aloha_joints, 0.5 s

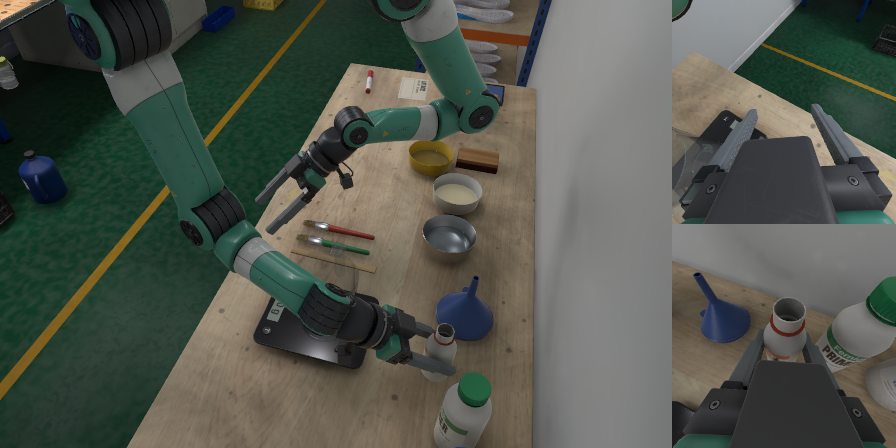R joints -28 12 73 45 -49 -60, 362 140 99, 30 76 -58, 93 -36 0, 49. L joints -99 -42 138 -4 -49 6, -23 -40 163, -6 -74 -67, -100 8 0, 80. Torso joints 484. Base. Camera 684 -201 837, -65 29 -70, 41 91 0
[-1.720, -0.732, 2.416, -0.070, -0.847, 0.098, 1.00, -0.492, 0.213, 1.283, 0.784, -0.848, -1.041, 0.61, 0.484, 0.000, 0.000, 0.000]

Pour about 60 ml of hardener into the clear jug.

[-1.720, -0.732, 2.415, -0.071, -0.848, 0.099, 1.00, -0.501, 0.143, 1.433, 0.654, -0.836, -0.968, 0.52, 0.484, 0.000, 0.000, 0.000]
